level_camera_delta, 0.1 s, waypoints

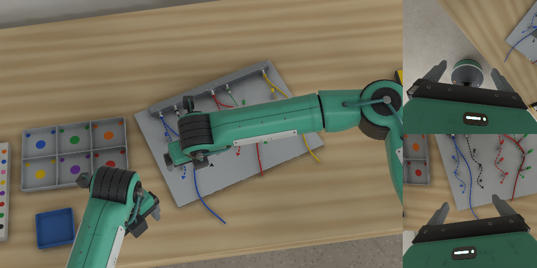R -103 1351 763, -10 96 27, 94 0 34, 106. L -218 1253 534, 0 100 0, 71 0 70, 110. Camera 2277, -5 85 52, 100 6 0

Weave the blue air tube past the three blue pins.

R500502500500499500460 L500500500500500500500
